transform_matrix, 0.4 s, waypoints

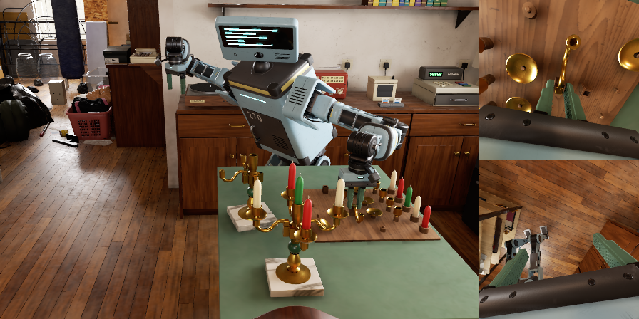R 320 -388 234, 0 0 -100, 0 -100 0, 110. L 299 658 49, 0 0 -100, 82 -58 0, 18. Base. Camera 1362 1376 702, -58 -72 -38, -78 63 1
right matrix: 1.000 -0.001 0.000 0.320 -0.001 -1.000 0.000 -0.388 0.000 0.000 -1.000 0.234; gripper: 0.110
left matrix: 0.577 0.817 0.001 0.299 0.817 -0.577 0.000 0.658 0.001 0.001 -1.000 0.049; gripper: 0.018
base: 0.000 0.000 0.000

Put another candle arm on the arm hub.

left matrix: 0.577 0.817 0.001 0.299 0.817 -0.577 0.000 0.658 0.001 0.001 -1.000 0.054; gripper: 0.000
